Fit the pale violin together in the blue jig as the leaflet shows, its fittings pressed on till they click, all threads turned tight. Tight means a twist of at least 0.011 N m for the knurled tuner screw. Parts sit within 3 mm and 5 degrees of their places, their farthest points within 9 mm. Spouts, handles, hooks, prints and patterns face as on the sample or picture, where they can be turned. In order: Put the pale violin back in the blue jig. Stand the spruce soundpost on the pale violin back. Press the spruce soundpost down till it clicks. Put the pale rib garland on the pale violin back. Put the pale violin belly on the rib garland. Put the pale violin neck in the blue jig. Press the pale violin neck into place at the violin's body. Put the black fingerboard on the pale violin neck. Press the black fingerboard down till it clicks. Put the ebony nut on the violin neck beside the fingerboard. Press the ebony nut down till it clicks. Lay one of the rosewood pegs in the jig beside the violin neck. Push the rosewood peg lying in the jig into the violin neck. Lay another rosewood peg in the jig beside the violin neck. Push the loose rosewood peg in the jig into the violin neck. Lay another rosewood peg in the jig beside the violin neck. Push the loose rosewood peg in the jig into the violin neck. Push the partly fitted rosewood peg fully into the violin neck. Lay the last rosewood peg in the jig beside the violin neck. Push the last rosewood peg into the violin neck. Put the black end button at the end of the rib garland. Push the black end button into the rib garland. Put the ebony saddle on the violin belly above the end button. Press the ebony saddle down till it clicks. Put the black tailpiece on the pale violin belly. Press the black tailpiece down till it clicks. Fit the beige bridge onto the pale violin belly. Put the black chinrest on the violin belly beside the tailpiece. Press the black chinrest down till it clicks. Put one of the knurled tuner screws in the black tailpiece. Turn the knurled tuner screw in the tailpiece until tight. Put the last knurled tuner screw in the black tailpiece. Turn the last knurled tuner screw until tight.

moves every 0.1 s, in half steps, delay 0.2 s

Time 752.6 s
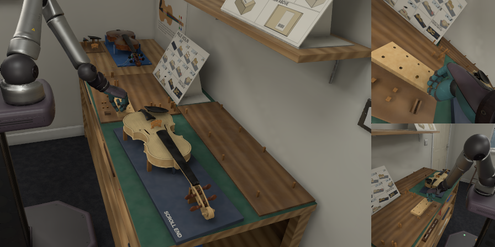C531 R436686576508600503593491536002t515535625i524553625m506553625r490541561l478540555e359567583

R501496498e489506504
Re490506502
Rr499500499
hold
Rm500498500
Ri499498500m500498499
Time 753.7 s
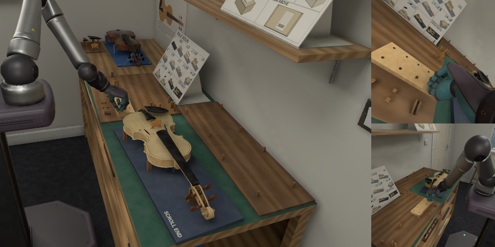C531 R436686576508600503593491536000t515537624i523552625m506552625r490541560l478540555e358568583

R500492497e485506503
Re487504503
hold
hold
hold
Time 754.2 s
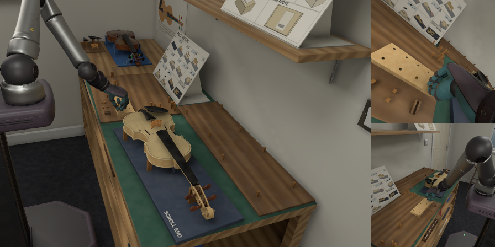C531 R436685576508600503593491536000t515537624i523552625m506552625r490541560l478540555e356569584

hold
R500486497e489492494
R501472496500498500500e486484486
R506456489500486500500e501464473
R512448482500474500500
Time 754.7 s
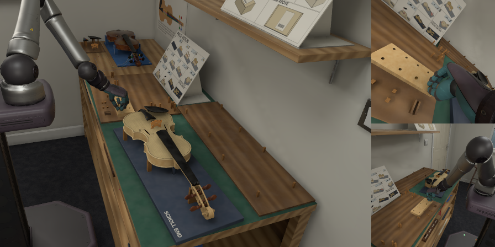C531 R436684576508600503593491536000t515537624i523552625m506552625r490541560l478540555e355568583

R520446475502462501500
R524448470502454501500
R525450469500450500500e577444439
R526450467500448500500e577446433
R526450467500448500500e573452435
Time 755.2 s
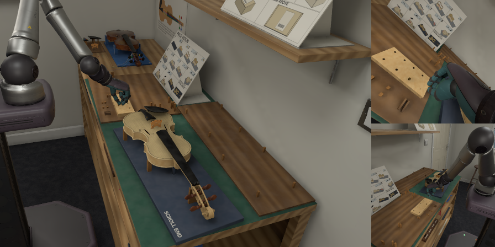C531 R440674573507600505583491555000t515537624i523552625m506552624r490541560l478540555e364558574

R528450466500448500500e565464445
R528454466500448500500e559476455
R528456466502448501500e558488467
R528462466502448501500
R526466464502450501500
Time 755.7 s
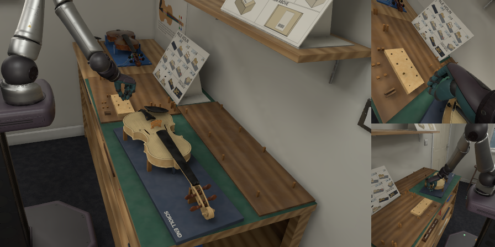C531 R445665567505600507558491581000t515537624i523552625m506552624r490541560l478540555e377551564

R526472464500450500500
R525476466500448500500
R525480466500448500500
R526482467500448500500e566524494
R528486466500448500500e567528497
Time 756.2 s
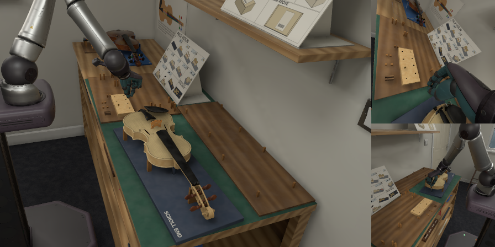C531 R451659561503600508526491596000t515537624i523552625m506552624r490541560l478540555e389552560

R526490467499448502500e567532497
R526494467500448503500e565532493
R526496467502450501500e563532492
R526496467502450501500e560534489
R528496469500450500500e557532490
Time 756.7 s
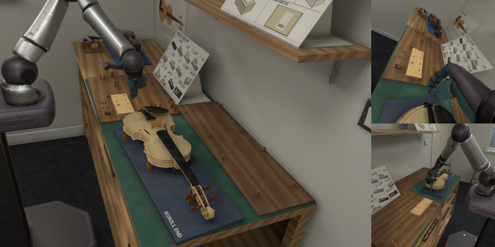C531 R456657555499600508491492599000t515537624i523552625m506552624r490541560l478540555e402558559

R528496469500448500500e553534489
R526496467500448500500e551530485
R526496467500448500500e548520472
R526496467500448500500e545508457
R528494469500448500500e542502444
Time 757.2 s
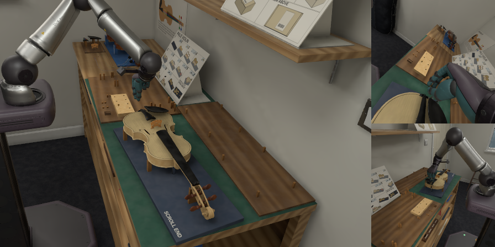C531 R461656549496600508457492590000t515537624i523552625m506552624r490541560l478540555e413564556

R528494469500450500500e540500440
R527494470500450500500e539502439
R527494470500450500500e536504439
R527496470500448500500e536506442
R528496469500448500500e534510445
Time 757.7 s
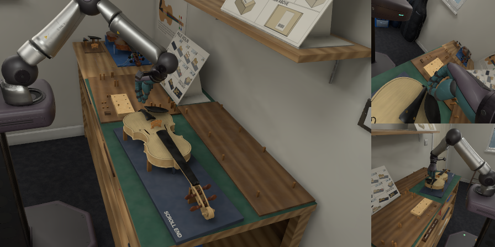C531 R467655543493600506428491569000t515537624i523552625m506552624r490541560l478540555e420564545

R528498469500448500500e534514448
R528502469500448500500e533516449
R527504470500448500500e532518451
R527506470501450498500e529520454
R527510470500450500500e529524457
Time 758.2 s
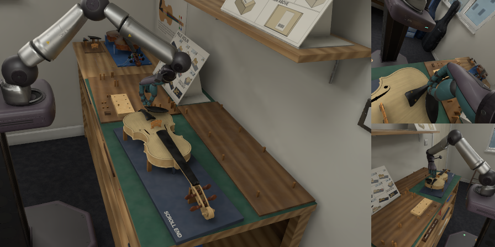C531 R472655537491600503408491539000t515537624i523552625m506552624r490541560l478540555e427566534

R525512469500450500500e528524459
R521512474500454500500e526522452
R519510477500462500500e521520448
R513504484501476498500e515514458
Re509508476
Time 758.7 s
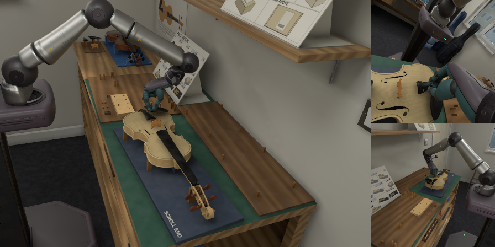C531 R477657532491600500401491509000t515537624i523552625m506552624r490541560l478540555e431570527

hold
R498500499498498499500
hold
hold
R498498499500500500500
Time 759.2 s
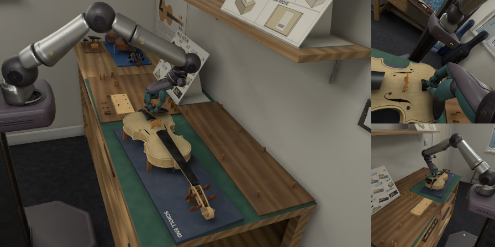C531 R479658530491600500400491498000t515537624i523552625m506552624r490541560l478540555e433571522

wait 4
R497500500
hold
hold
R496502502
R495506503e503504490
R495508503e505506484
R497508500e507506482
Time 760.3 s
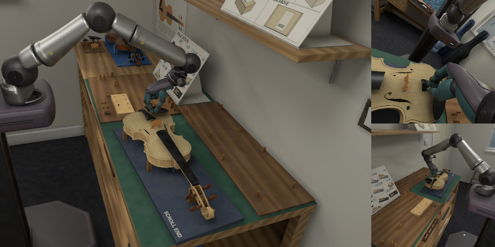C531 R479659530491600499400491498000t515537624i523552625m506552624r490541560l478540555e433571522

R497506500
hold
hold
hold
R498498499
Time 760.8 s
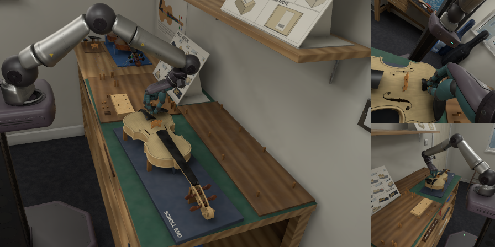C531 R478660530491600499400491498000t515537624i523552625m506552624r490541560l478540555e434572519

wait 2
R500500497
R500502497e504506488
R500504497e507508482
Re507508482
R498504499
R498504499
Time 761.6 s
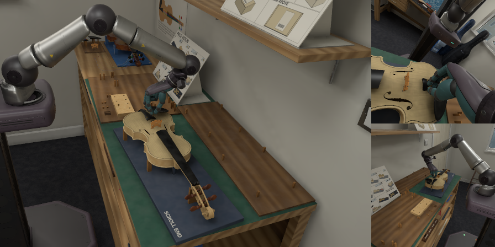C531 R479661530491600499400491498000t515537624i523552625m506552624r490541560l478540555e434572517

hold
hold
hold
R497500500501500498500
R497502500501500496500
R496502499501500493500
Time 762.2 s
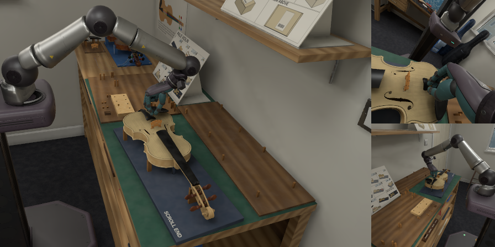C531 R479661530491600499400491498000t515537624i523552625m506552624r490541560l478540555e435573517

R494502501500500490500
R496500499500500487500
R496500499500500487500
hold
hold
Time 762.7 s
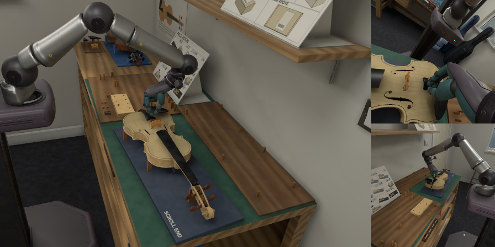C531 R478662530498600500400498498000t515537624i523552625m506552624r490541560l478540555e432569516

hold
hold
R497502500500542500500t501505499i500498499m500498500
R497502500500584500500t501506498i500497499l501501499
R497502497500618500500r500501499
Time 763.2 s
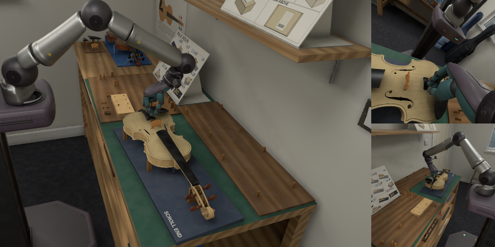C531 R478662530500600500400500502000t515537624i523552625m506552624r490541560l478540555e431568516

R498500496500632500500m500498499r500501498
R498500496503636500500l500500499
R497500497503638500500
R497496497503640500500e439440474
R497496497502640501500
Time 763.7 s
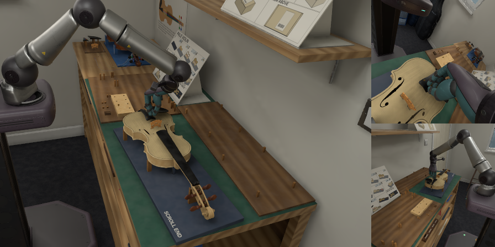C531 R478662530500600500436500576000t515538624i524552625m506551625r490542559l478541553e426562506

R498496499502640501500
R498496499500640500500
R498498499501640498500
R497498497501640498500
R497498497501640498500
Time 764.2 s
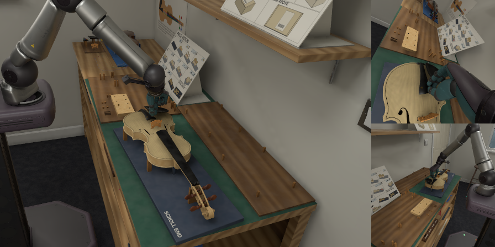C531 R478662530500600500525500597000t515538624i524551625m506551625r490542559l478541553e412550505

R497498497500636500500
R495498496500620500500
R495498496500604500500
R497498497498590499500e470484547
R497498497498574499500e479490565
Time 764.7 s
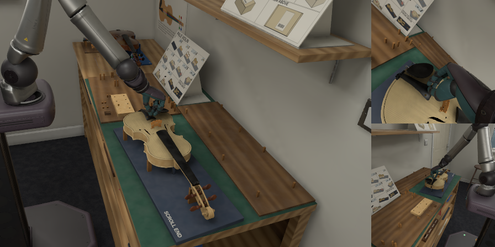C531 R478662530500600501591499542000t515538624i524551625m506551625r490542559l478541553e399542510

R496498499498556499500e483494579
R496500499499542502500e484500593
R497500497500534500500e483508607
R498498499500532500500e480516620
R498498499500532500500
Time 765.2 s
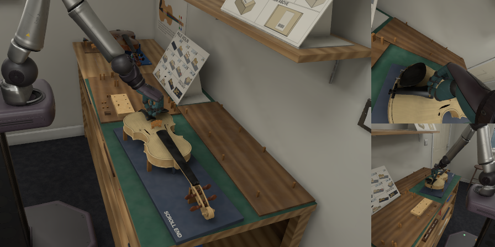C531 R478662530500600500600500506000t515538624i524552625m506551625r490542559l478541553e397541521

R498498499500532500500
R498498499500530500500
R498498499498530499500
R498498499498538499500
R498500499500554500500
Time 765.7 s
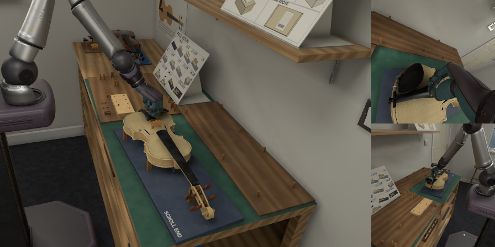C531 R478662530500600501599500483000t515539623i524552625m506551625r490542559l478541553e392547549

R501498498500568500500
R500496500498580499500
R500494500498590499500
R500496497498600499500
R500496497498612499500e509698584
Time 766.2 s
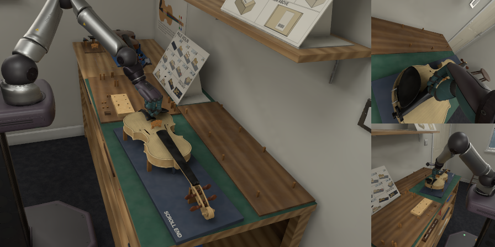C531 R478662530500600501581500442000t515539623i524552625m506551625r490542559l478541553e384575585

R500498497498624499500
R500498497498632499500
R499500494499638502500e592596487
R499500494499640502500
R499500492499640502500e620542450
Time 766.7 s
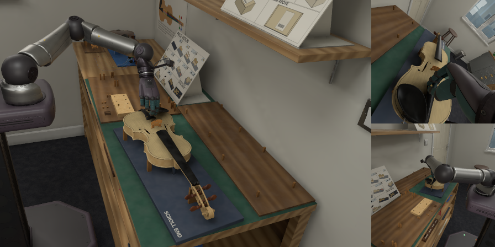C531 R478662531501600500513500401000t515539623i524552625m506551625r490542559l478541553e391607595

R498500493499614502500
R498498493502572501500
hold
hold
hold
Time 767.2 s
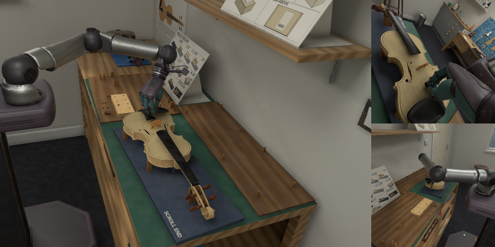C531 R478662530501600499447499415000t515539624i524552625m506551625r490542559l478541553e407612588

hold
hold
Rt500504499i499499499m500499499
Rt500499500i500503500m500504500r500499503l501499502
Rt500496501i501507500m500508501r500499504l500499504
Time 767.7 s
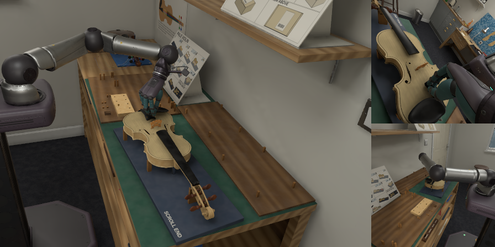C531 R478662530501600500446500416000t515538624i524552625m506551625r490542559l478541553e408611587

Rt500495501i501508500m500509501l500499503
Rt500495500i500506500r500500502
Rt500497500i499503500r500500502l501500502
Rt500499500r500500502
Rr500500502
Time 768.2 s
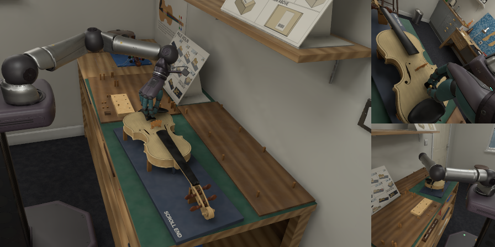C531 R478662530500600500446500416013t515532624i524561625m506561625r490541564l479539558e408611587

R498500499500474500500r500500502l500500502
R498500499500434500500e444500532
R497498500500396500500r500499501
R497496500500376500500
R496496499498366499500e392450536
R497498497498364499500
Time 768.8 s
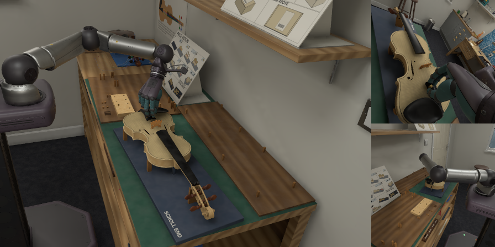C531 R478662531500600501479501402013t515532624i524561625m506561625r490540566l478539560e397609593

R497498495497366497500
R497498495497370497500e450346463
R495498493497380497500
R495498493497394497500
R495500493498406496500
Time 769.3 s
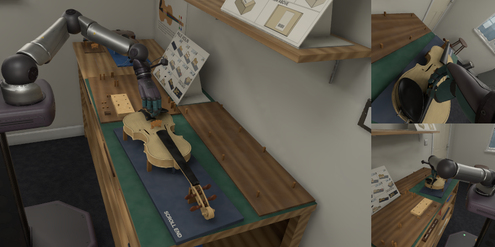C531 R478662531499600502565502424013t515532624i524561625m506561625r490540566l478539560e384585590

R497500495500414497500
R497496497500424497500e546336280
R498494499497432497500e538384300
R498492499497438497500t497500500e529426339
R500492497500440497500
